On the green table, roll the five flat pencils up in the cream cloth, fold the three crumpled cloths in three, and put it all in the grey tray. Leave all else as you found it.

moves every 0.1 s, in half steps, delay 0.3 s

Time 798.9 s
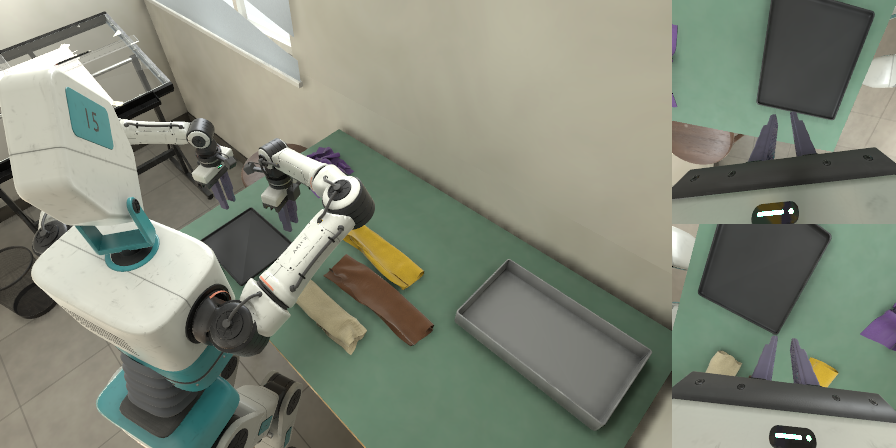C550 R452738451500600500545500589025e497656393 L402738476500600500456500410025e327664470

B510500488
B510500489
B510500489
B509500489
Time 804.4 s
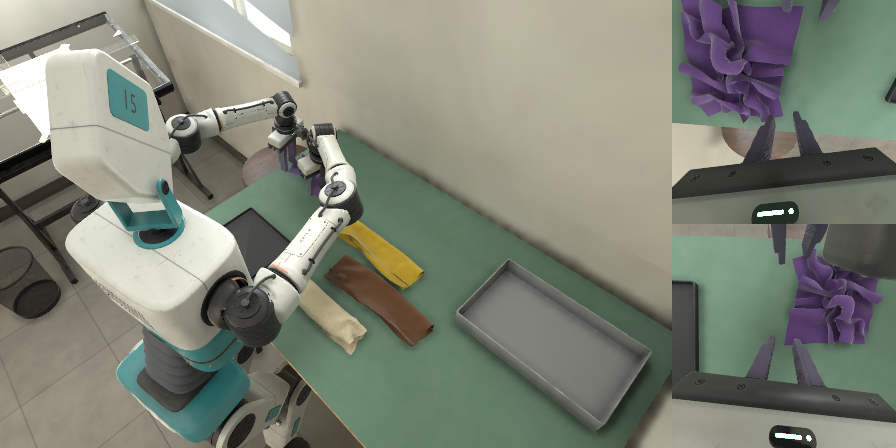C550 R467750497481596519580504559034e492675411 L442750529488599511445503417034e386676482

hold
hold
hold
hold
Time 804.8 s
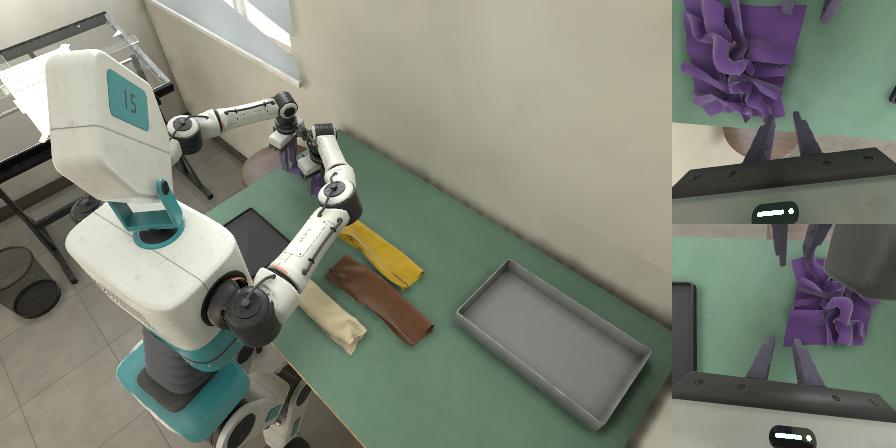C550 R467750498481596520580504559034e492675412 L442750530488599513445504417034e387676482

L500500502
hold
L502500500
hold
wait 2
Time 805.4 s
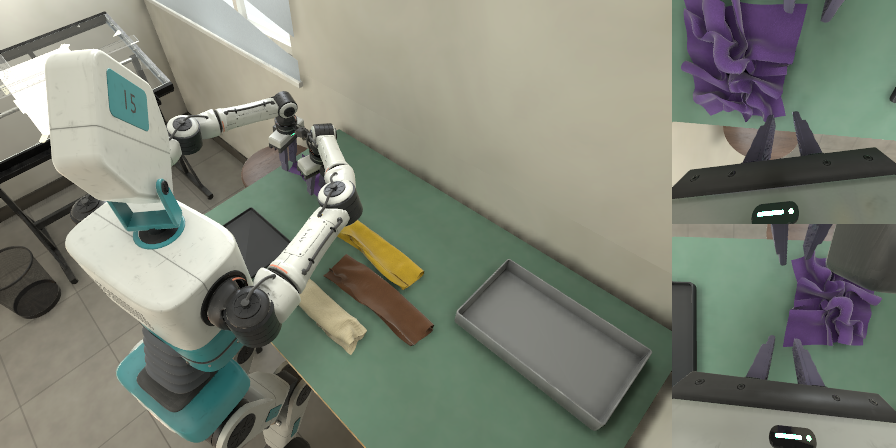C550 R467750498481596520580504559034e492675412 L442750530488599513445504417034e387676482

R502504504 L502504504500498500500
R503508508500502500500 L503508508
R504514514 L507514509500496500500
R506516517 L507518511
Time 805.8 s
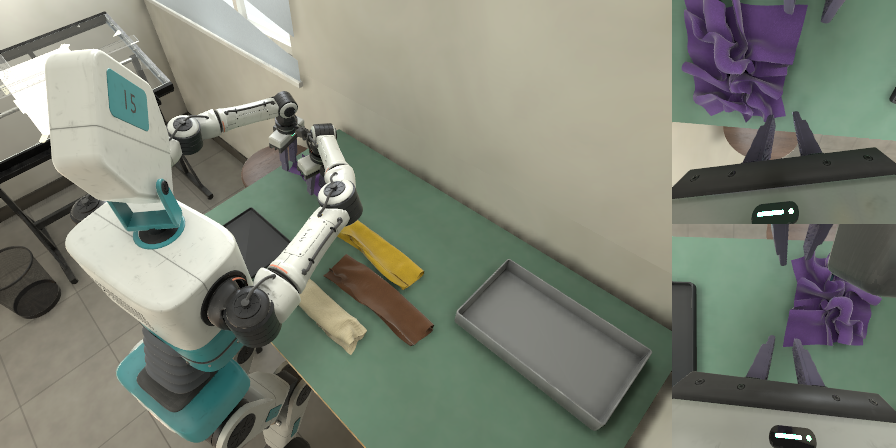C550 R467750499481596520581503559034e492675412 L442750530488599513445504416034e387676482

R504518514 L507520509502496500500
R503518510 L505516507
R503514506 L502514504
R502510504500502500500 L500510504
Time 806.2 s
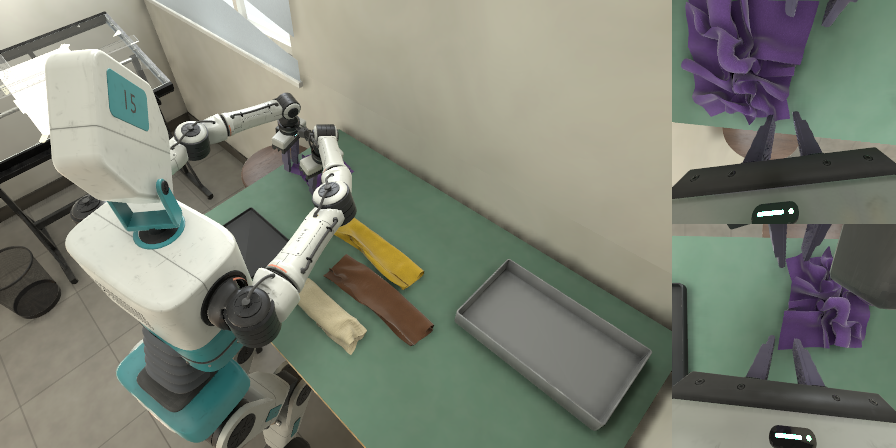C550 R468753501481596520581504558034e488678414 L444754532488599512448504415034e392679479

R500510502 L500508502
R498508500 L500508500
R500506500 L500508500
R500504500 L500506500
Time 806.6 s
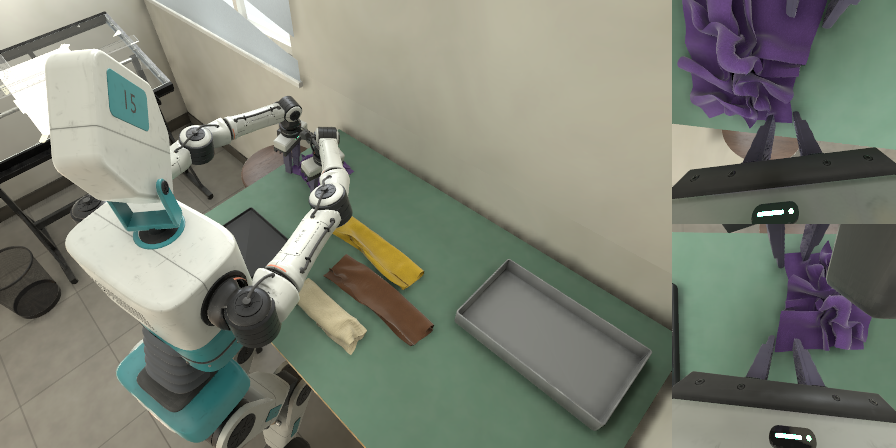C550 R468756503481596520581504558034e486680415 L444756533488598513448505415034e394681477

hold
hold
R500504500500500500497 L500504500500500500497
R502504502 L500504500500500500506
R504504502500500502496 L500504502
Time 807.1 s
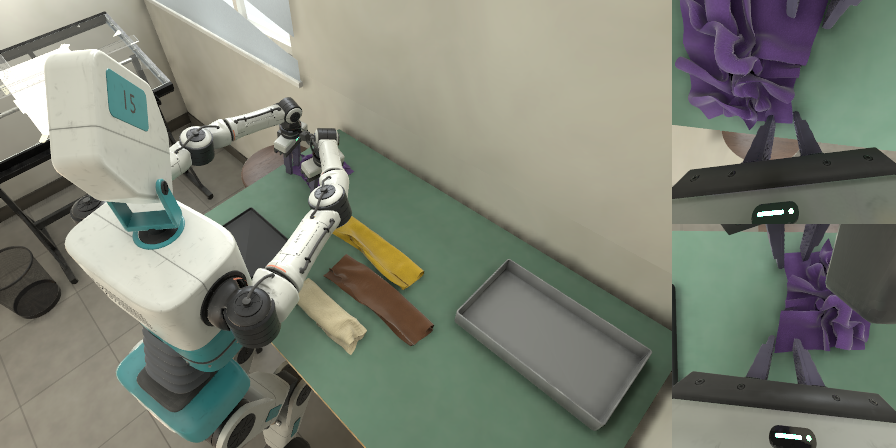C550 R468757503482596520582504558034e486681415 L444757533488598513448505415034e395682477

R504504503
R504504503498498500496 L502504502498500500506
R504504503 L502504502500500500506
R504504502500500500496 L502504502500500500506
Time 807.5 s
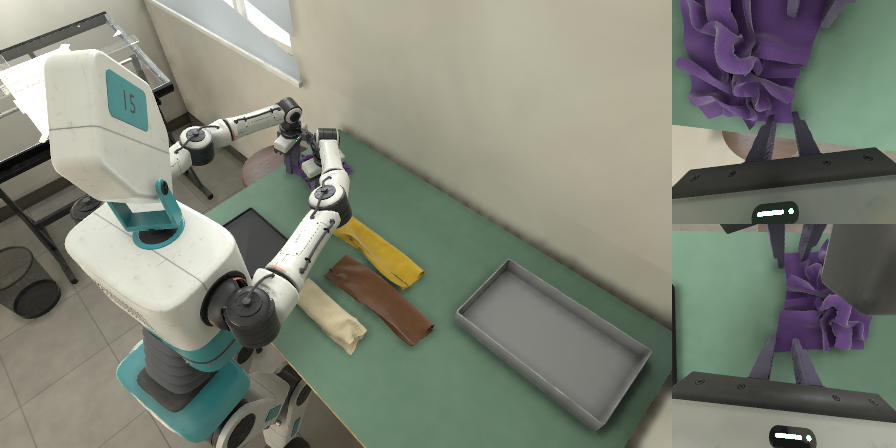C550 R469757503481596521582503558030e486681415 L444757533488598513448505415030e395682477

R504504503 L500504502500500500506
R504504503500500500496 L500504502500500500506
R504504503 L500504502500500500506
R504504503500500500496 L502504502500500500506
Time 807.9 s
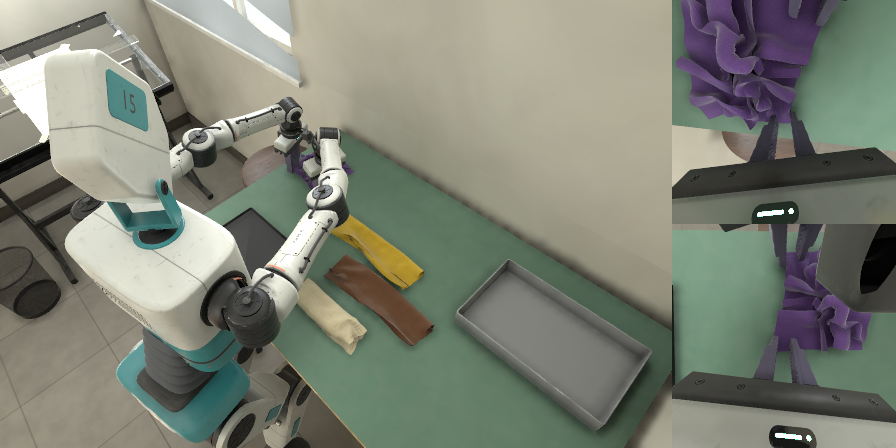C550 R469757503481596520581504558021e484682416 L444757533488599512448505415023e396683476

R506504503 L502504504500500500506
R506504503500500500497 L502502504500500500506
R509504505 L502502504502500500506
R506504503500502500497 L502502502502500500506
